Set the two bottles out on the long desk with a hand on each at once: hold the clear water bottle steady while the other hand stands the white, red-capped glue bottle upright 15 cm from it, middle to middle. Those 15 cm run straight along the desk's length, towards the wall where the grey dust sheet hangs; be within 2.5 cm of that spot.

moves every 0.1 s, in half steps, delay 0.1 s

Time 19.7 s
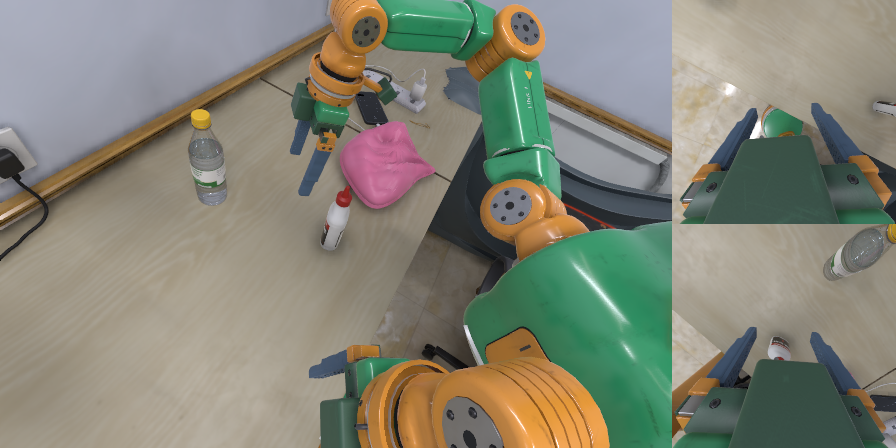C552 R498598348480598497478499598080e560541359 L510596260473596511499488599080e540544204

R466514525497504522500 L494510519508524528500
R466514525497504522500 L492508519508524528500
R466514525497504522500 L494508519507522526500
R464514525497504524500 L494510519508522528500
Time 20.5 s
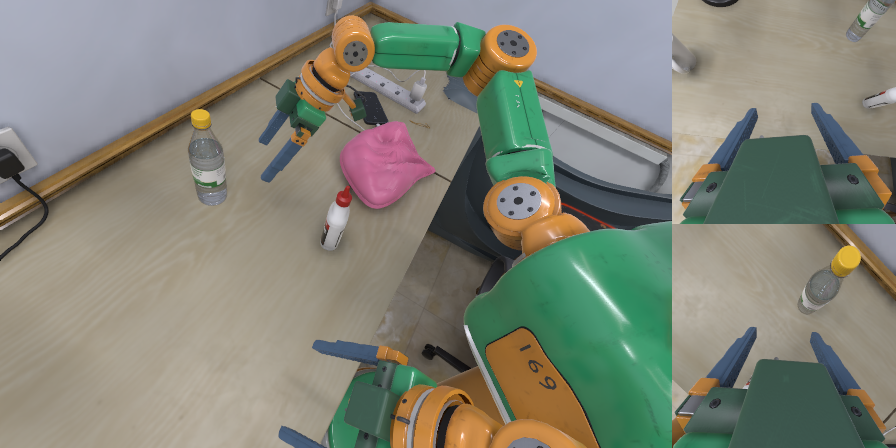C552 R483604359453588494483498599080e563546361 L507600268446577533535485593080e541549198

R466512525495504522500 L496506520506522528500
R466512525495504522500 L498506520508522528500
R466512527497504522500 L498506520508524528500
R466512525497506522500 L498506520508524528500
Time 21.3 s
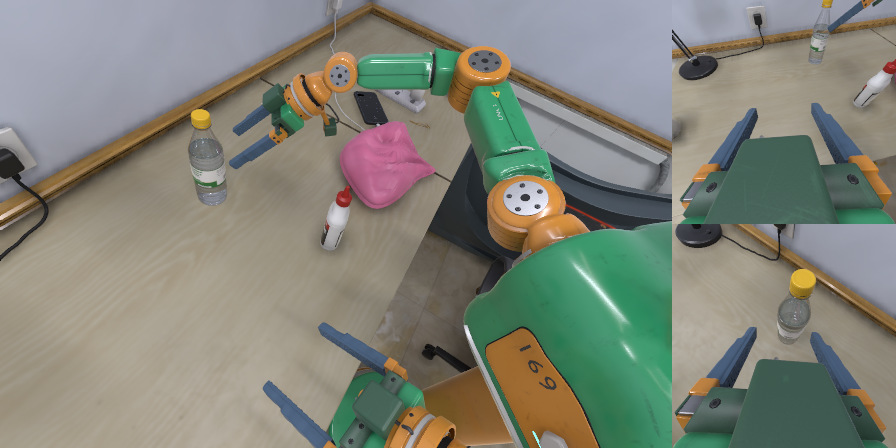C552 R469610370430571493489499599080e560554363 L505602277436549559566497575080e543564191

R490502508 L501502504e516558491
R497500503501500504500 L500500498501502504500e507526495
Le500504502
hold
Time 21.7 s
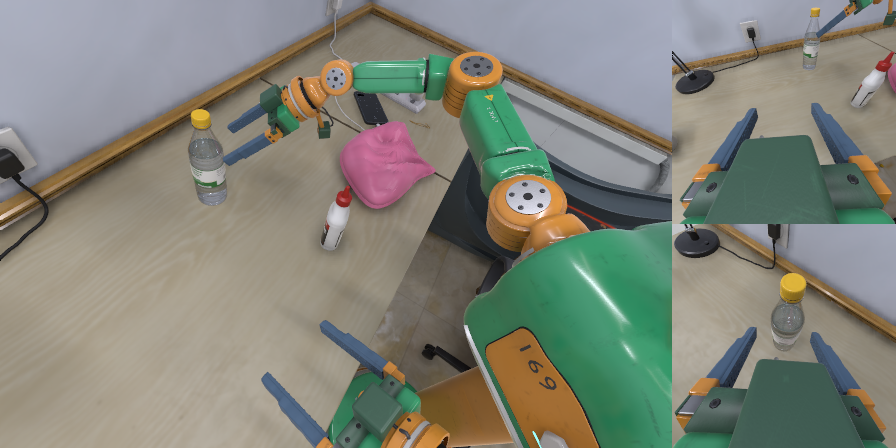C552 R467611372426567493490499599080e559557363 L504603278436544563570500571080e546574189

hold
hold
R503498497
R505498495 L505500497
R505498495
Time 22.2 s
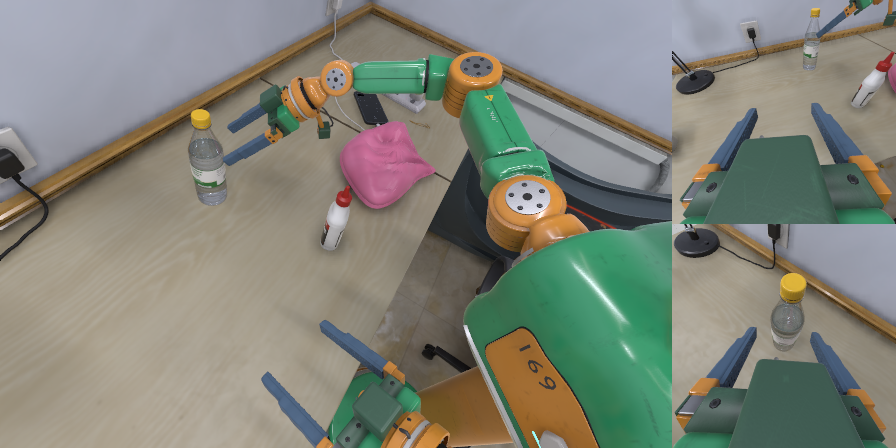C552 R467611372426567493490499599080e559557363 L504603278436544563570500571080e546574189

hold
hold
R500502498
R488518499
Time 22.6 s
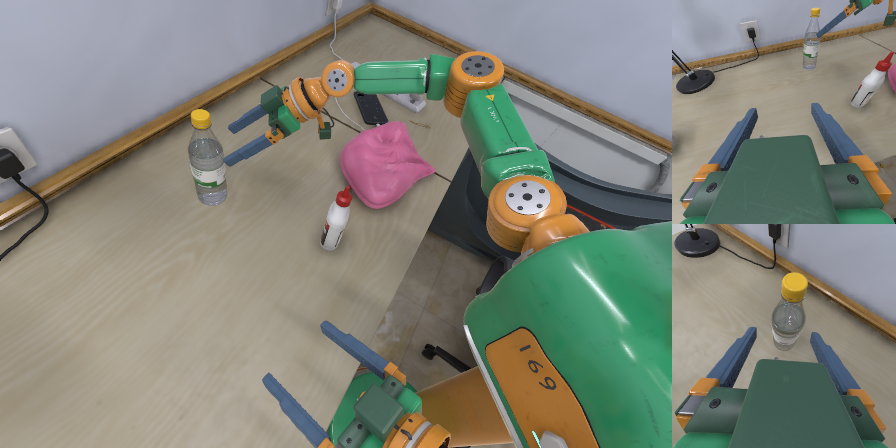C552 R467611371426567493490499600080e559556363 L505603278436544563570500571080e546574189

R471536500
R457548499
R451554498498502500500
R451550498
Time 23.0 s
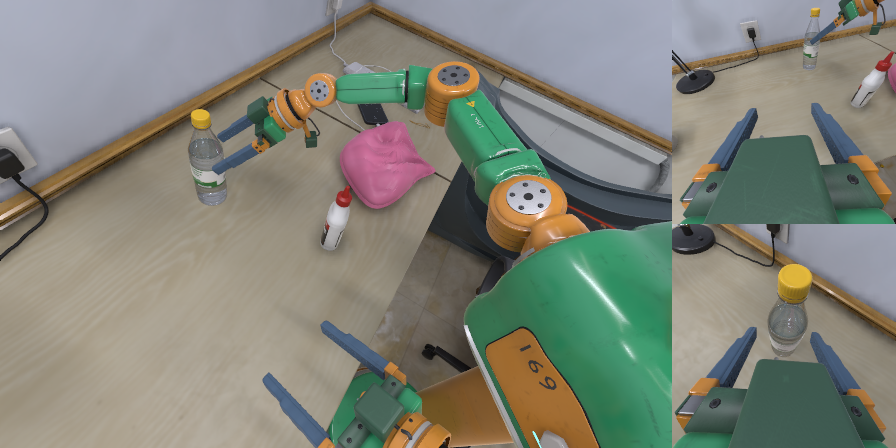C552 R459620371426567492490500599080e550563361 L505603278436544563570500571080e546574189

R454544496
R464532494
R477522495
R490510498
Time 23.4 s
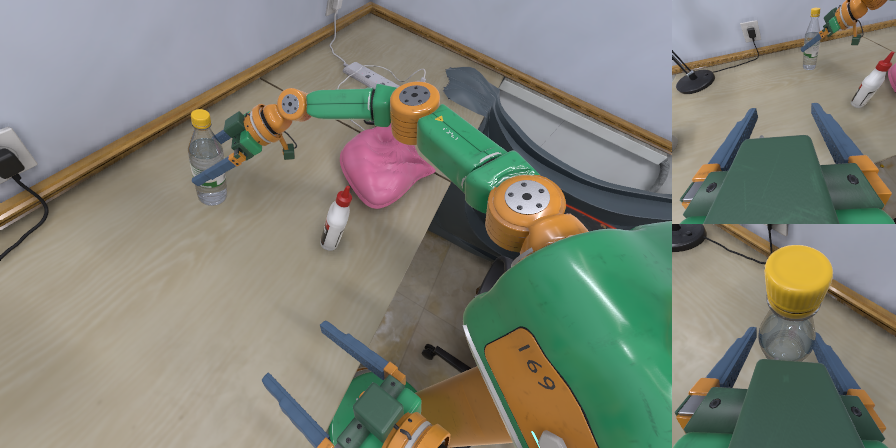C552 R451627371426567493490500600080e541569358 L505603278436544563570500571080e546574189

hold
hold
hold
hold
R502498498500500502473
